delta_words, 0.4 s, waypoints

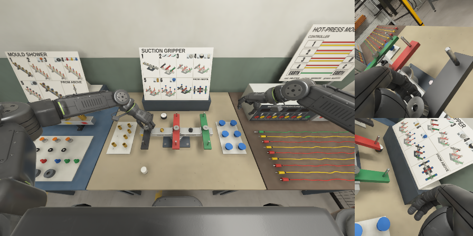R 327 427 380, 0 100 0, -64 0 76, 40, tips 13 13 105, 20 65 106, 5 65 105, -9 34 55, -18 33 50. L -163 530 344, -1 100 0, -97 -1 26, 28, tips 15 -20 104, 20 -60 106, 4 -60 106, -8 -34 51, -18 -33 47. Base. Head 0 52. Camera 648, 0 79 61, 100 0 0

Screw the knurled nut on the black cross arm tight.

R right 0t500500500i500500500m500500500r500500500l500500500 L near 2 ccw 48 open 5t500502500i500498500m500498500r500500502l500500501 B500500500 E501499
